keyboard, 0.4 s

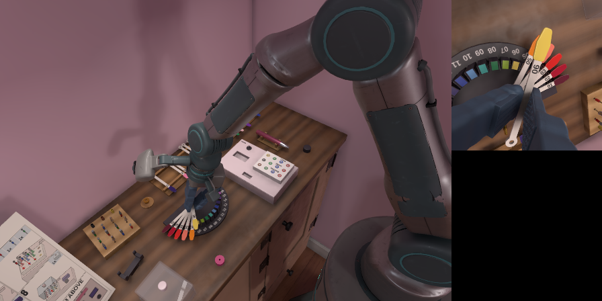R -135 686 450, -30 95 -6, -93 -31 -20, 6. Camera 768, -4 73 69, 100 6 0

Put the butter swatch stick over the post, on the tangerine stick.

> d4 f6 w1 j2 x2
